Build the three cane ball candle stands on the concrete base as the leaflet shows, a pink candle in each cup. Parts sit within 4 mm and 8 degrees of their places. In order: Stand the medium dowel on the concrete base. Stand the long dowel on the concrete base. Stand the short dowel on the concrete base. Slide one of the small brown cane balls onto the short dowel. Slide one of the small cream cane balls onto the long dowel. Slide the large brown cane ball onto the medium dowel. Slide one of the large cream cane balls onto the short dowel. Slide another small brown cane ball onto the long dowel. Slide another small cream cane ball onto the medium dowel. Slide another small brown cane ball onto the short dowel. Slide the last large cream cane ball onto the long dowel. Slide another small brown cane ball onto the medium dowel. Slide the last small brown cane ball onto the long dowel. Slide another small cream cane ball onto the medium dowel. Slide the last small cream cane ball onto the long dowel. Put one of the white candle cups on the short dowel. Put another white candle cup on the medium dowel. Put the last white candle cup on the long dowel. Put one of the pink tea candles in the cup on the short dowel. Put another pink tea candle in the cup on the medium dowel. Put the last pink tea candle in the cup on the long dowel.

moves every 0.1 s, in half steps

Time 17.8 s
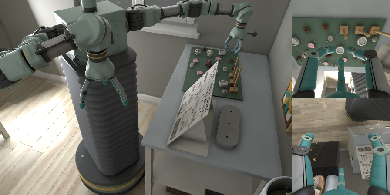C540 R463622395500600500581500559142t500418647i571541647m429541647e399583375 L633664557500600500528500404036t500526647i523487647m477487647e563604569

hold
hold
E509500
E531502
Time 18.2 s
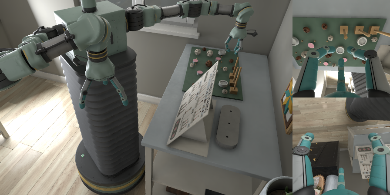C540 R463622395500600500581500559142t500418647i571541647m429541647e399583375 L633664557500600500528500404036t500526647i523487647m477487647e563604569

E563503
E597505
E625506
E643507
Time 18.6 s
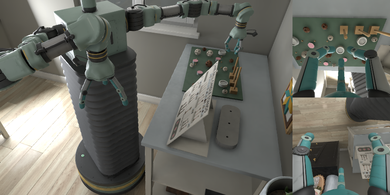C540 R463622395500600500581500559142t500418647i571541647m429541647e399583375 L633664557500600500528500404036t500526647i523487647m477487647e563604569

E647508
E637507
E615506
E582504
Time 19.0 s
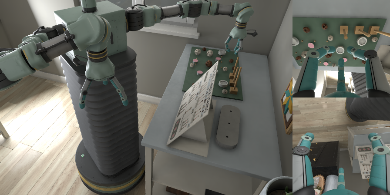C540 R463622395500600500581500559142t500418647i571541647m429541647e399583375 L633664557500600500528500404036t500526647i523487647m477487647e563604569

hold
hold
hold
hold
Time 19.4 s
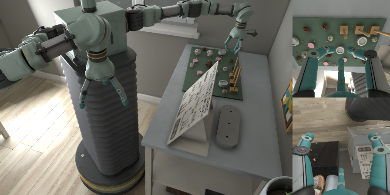C540 R463622395500600500581500559142t500418647i571541647m429541647e399583375 L633664557500600500528500404036t500526647i523487647m477487647e563604569

hold
hold
hold
B502502499
B509508498
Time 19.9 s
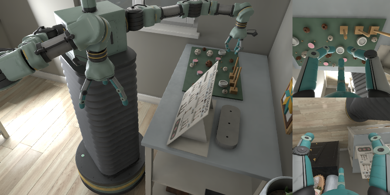C540 R463621395500600500581500559142t500418647i571541647m429541647e399583375 L634664557500600500528500404036t500526647i523487647m477487647e564604569

B516515496
B518516495
B512511496
hold
